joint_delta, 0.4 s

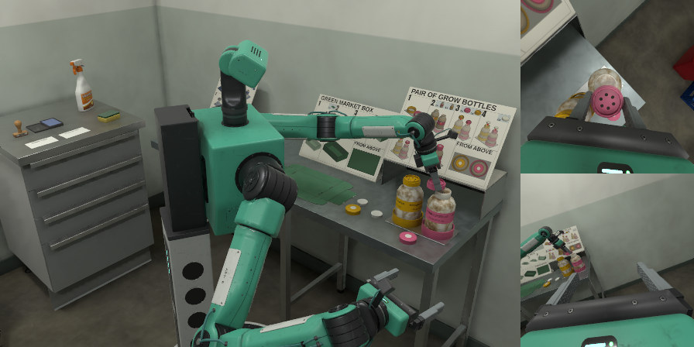R joints -36 27 82 117 122 -72 136, 273 -616 266, 94 32 -7, 31 -94 -12, 110. L joints 80 3 -69 72 -119 89 38, 701 -100 199, 32 -16 -94, -44 -90 0, 57. Torso joints 605. Base. Camera -286 -1327 968, 27 86 -44, 95 -31 -2

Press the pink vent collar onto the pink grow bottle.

R500500500500500500500500 L506478498434500476464485 B500500500
